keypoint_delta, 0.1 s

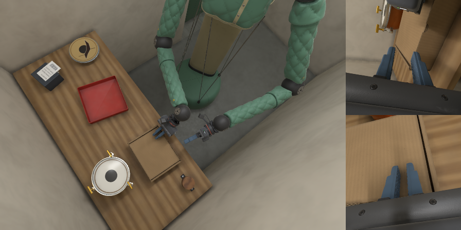R 6 1109 194, -63 61 -47, -60 0 80, 13. L 169 1056 157, -86 28 -43, 22 96 19, 30. Base. Camera 2002, 9 96 27, 100 -9 0

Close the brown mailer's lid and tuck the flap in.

R492482505502500498502501498 L500500500500500500500500500 B500500500
